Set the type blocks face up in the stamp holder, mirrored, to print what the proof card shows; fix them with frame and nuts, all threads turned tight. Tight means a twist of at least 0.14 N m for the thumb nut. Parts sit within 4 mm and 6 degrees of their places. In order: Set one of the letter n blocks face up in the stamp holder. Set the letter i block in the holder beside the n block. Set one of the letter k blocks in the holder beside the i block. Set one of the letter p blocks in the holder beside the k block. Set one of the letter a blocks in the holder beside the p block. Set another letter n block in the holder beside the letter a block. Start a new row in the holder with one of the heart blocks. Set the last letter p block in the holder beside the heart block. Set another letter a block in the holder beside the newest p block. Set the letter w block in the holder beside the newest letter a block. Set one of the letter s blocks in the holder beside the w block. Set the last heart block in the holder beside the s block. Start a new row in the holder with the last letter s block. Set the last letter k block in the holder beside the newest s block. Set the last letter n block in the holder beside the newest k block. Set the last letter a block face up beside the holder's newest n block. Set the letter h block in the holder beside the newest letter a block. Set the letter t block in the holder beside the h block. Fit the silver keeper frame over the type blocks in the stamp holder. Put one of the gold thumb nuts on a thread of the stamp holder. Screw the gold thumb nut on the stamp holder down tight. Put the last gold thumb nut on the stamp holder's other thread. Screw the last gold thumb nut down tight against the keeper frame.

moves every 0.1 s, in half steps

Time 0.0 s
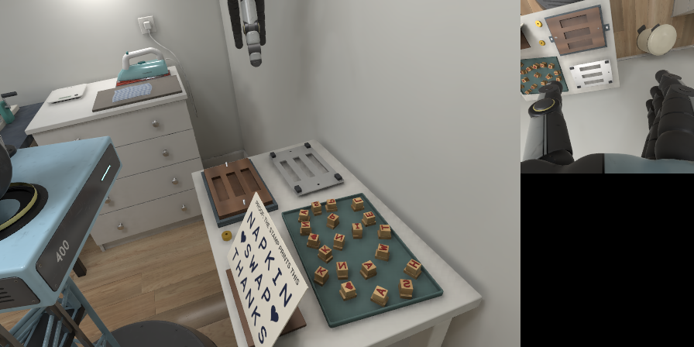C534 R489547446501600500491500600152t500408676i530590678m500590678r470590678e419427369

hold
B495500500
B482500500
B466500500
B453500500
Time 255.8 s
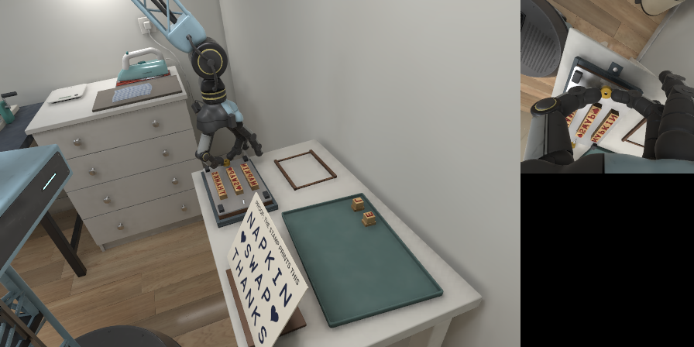C534 R462616433499600498572502569014t500479658i530595676m500516660r470596676e399453413

R496506502502608496500
R494506502501592490500e445516541
R494506502500576480500
R492508503498568474500
R494508500498552480500t500502499m500495498
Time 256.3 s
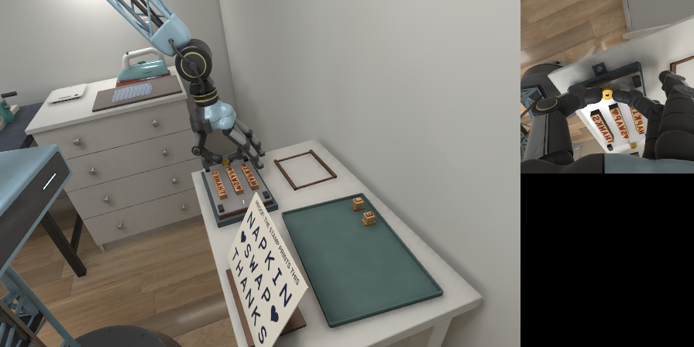C534 R462616434512599498598488487015t500480657i530595676m500518660r470595676e384456422

R494506500499526490500t500499501m500499500
R496506498500508496500t500498501
Rt500497501m500499500
Rt500497500m500500499
hold
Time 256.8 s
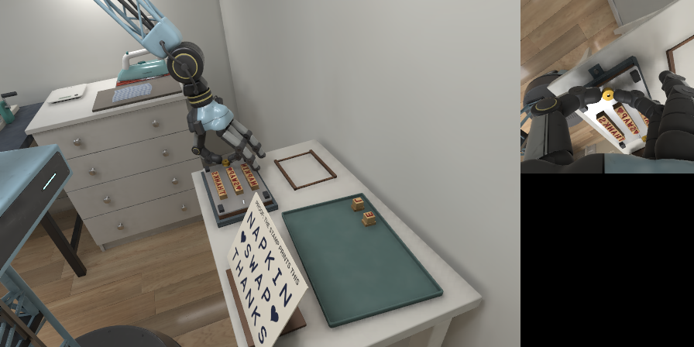C534 R462616434517598497595483475018t500479658i530595676m500520660r470595676e379458425

R498504498498486506500
R500502498499462516500m500499500
R504500498502444524500e577482460
R504500500502432524500m500498501
R500500502501416516500
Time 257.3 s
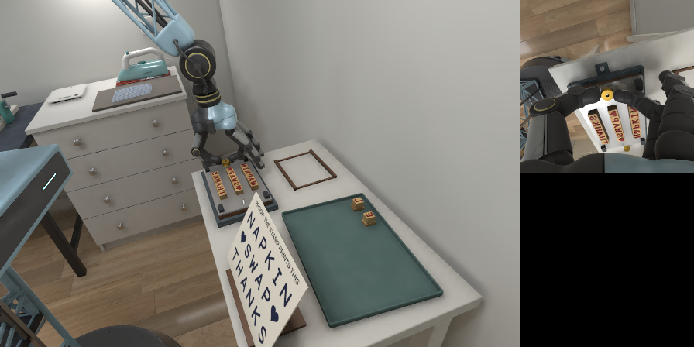C534 R462616434505600500600496509019t500478657i530595676m500520660r470595676e391455419

R500498502499400508500
R502498498497388508500e542492468
R500498500491382511500
R500500502487380509500i500514493m500501500r500514492
R500500502486378505500i500515492r500515492
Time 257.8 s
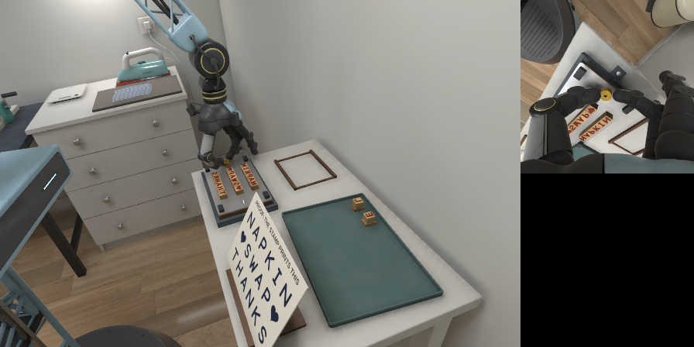C534 R462616434498600493547507588019t500477657i530598675m500519660r470598675e401453412

R500500500490378503500i500513492r500513493
R500502498494378500500i500506496r500506496e510488479
R500500498500376498500
R498500500502378500500r500501499
R500498500504388502500t500502501
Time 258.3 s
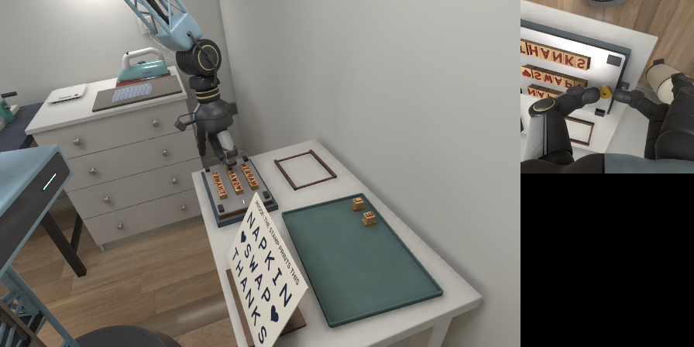C534 R461616434508599491443512581021t500476658i530612667m500520660r470611667e406450404

R500500498504398506500e542486446
R500500498505406508500
R502500496505416510500
R502500498503422512500
R502500498503422512500i500513490m500498500r500513490
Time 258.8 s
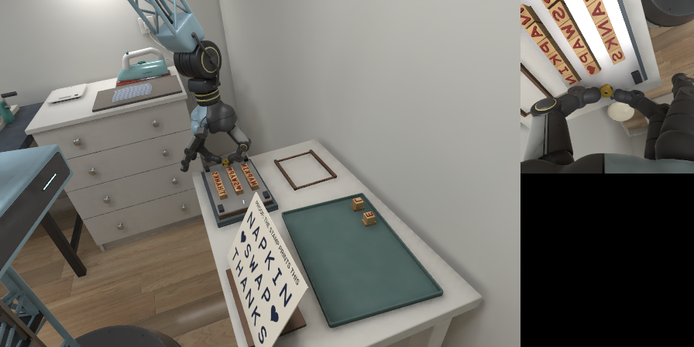C534 R461616434505600499401505513019t500478658i530612667m500520660r470611667e418448390

R502500498501408508500t500500499m500499499
R502500498500400504500t500502498i500508494m500496498r500508494
R502500498500430502500t500504498i500495504m500495497r500496503
Rm500494498r500493506
Rt500502500i500492506m500496499r500492506
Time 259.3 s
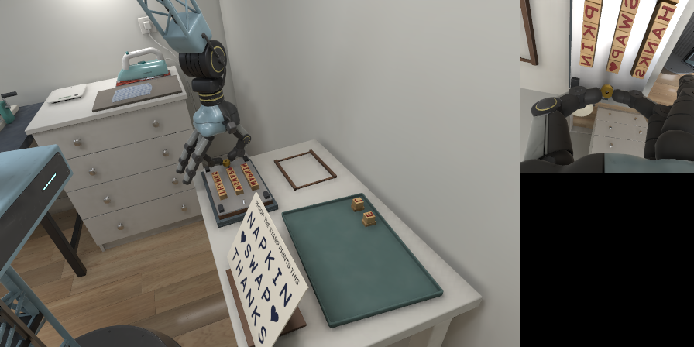C534 R461616433501600500412501452015t500480657i530618662m500518659r470618662e428450380

Rt500503499i500492506r500492506
R500500500500508500500i500492505m500494498r500492505
R498500500500546500500t500504498i500492505m500493497r500492505e480496522
R496500500500586500500i500492505r500492505
R496502502500598496500t500505498i500492505r500492505
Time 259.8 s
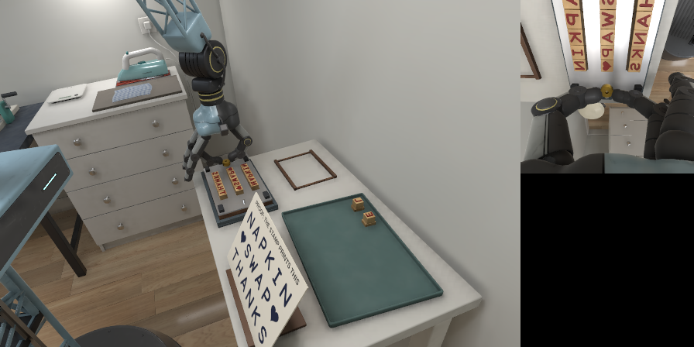C534 R461616434501600500402501481015t500480658i530607670m500517659r470607670e425449384

R496502502499590492500i500492505m500493497r500492505e444492557
R496502502499582488500i500493503r500491504
R496504502497584488500
R496504502493588491500i500497501r500496502
R496504502493594493500i500497501
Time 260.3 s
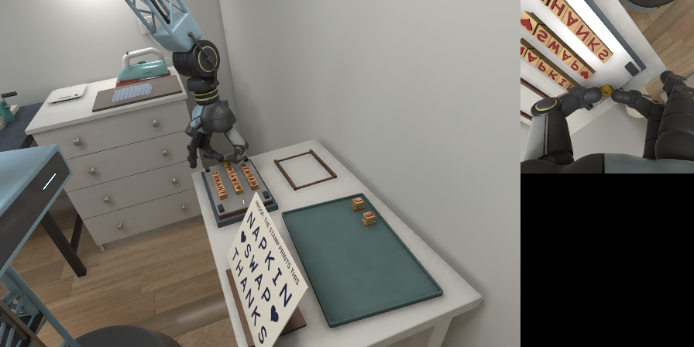C534 R462616434508600495418509556014t500479658i530597675m500516659r470596676e411448398

R496504502494606497500e453520564
R498504502496618498500
R498504502498624500500
R496504502502624500500e483520536
R496504500506624500500t500507496m500496498r500499500
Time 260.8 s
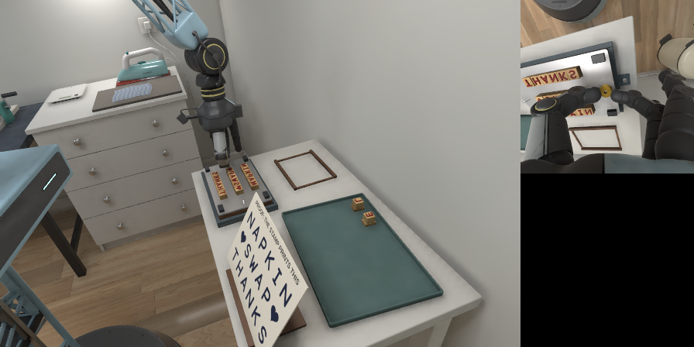C534 R462616434500599489506511599014t500478659i530595676m500516659r470595676e403453410

R494504500510624497500e485506515
R496504500513624493500
R494504502513622491500e467498515
R494504502507616491500
R496504502502608496500
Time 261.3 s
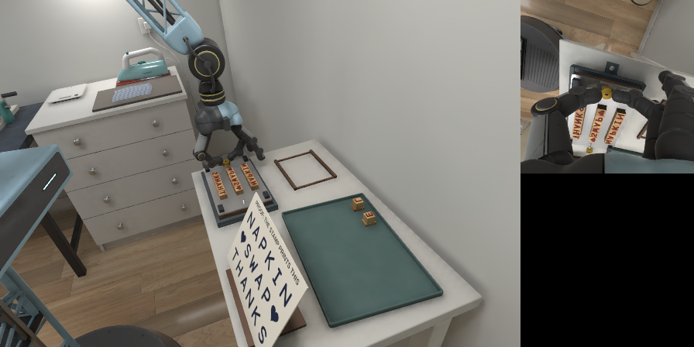C534 R462616433501600500591499541015t500480657i530595676m500518659r470594676e397453414

R496504502501592490500
R494506502499574482500e430516546
R492506503496564474500
R494508502496554476500t500502499m500494498
R494506500499532486500t500500501m500498499
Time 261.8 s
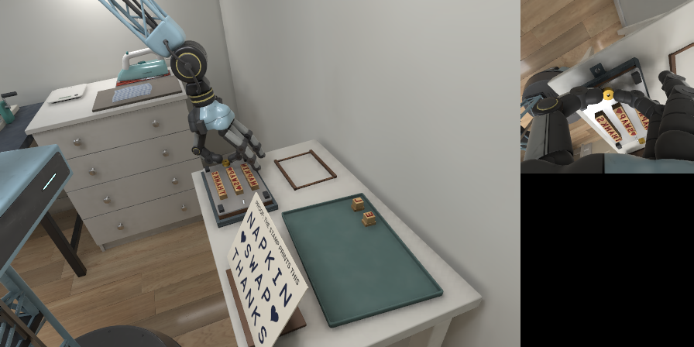C534 R462616434516599496596484476015t500482656i530595676m500520660r470594676e380458425

R496506498500504498500t500498501m500499500
R498504498501472512500
R500502498502448520500t500497500m500499500e569480462
R502500498502438526500m500499500
R500500500500428522500i500502499r500502499
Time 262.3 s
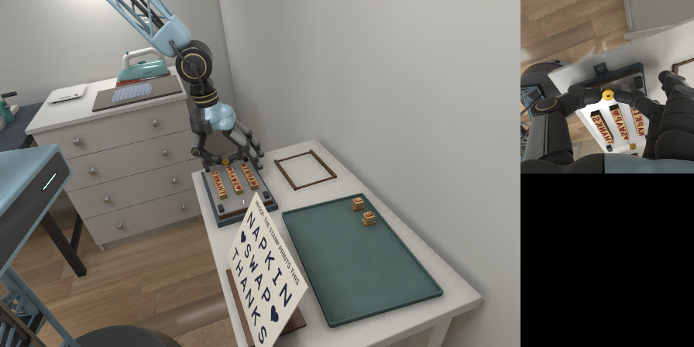C534 R462616434507600499600493500018t500479657i530595676m500521660r470594676e389455420

R502500500499412512500
R502500500498396506500
R500498502497386508500e542494470
R500498502491380511500i500506497r500506497
R500500500487378509500t500499501i500512494r500513493
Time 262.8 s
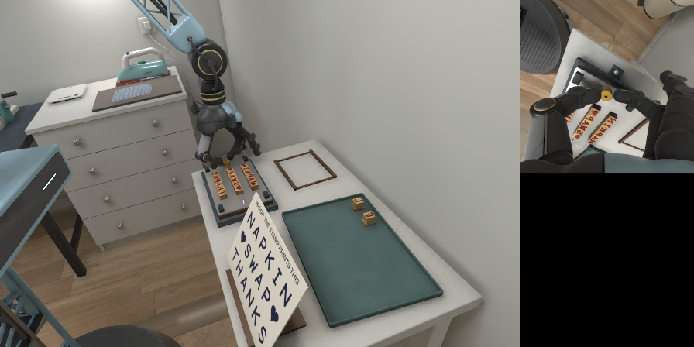C534 R461616434498600496560505580019t500478657i530597675m500520660r470597675e401453412

R500500500488378505500i500511494
R500500500492378501500i500508496e511494487
R498500500496378498500
R498500498498376498500t500501500
R500500498502380500500
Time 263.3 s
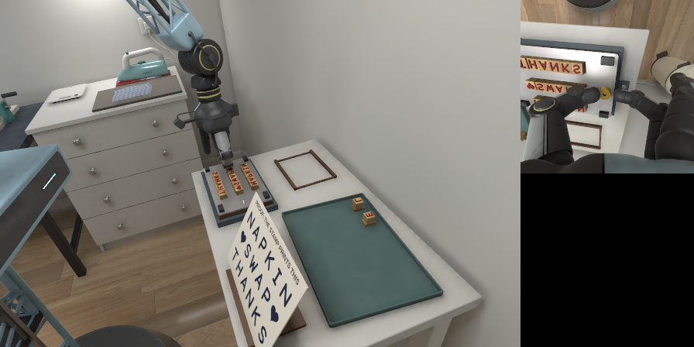C534 R461616434506599489457512589020t500476658i530610668m500520660r470608669e405451406

R502500498504390504500t500502499
R502500500506400505500e545488442
R500500498505410508500t500502499
R500500498505418512500
R502498498503424514500
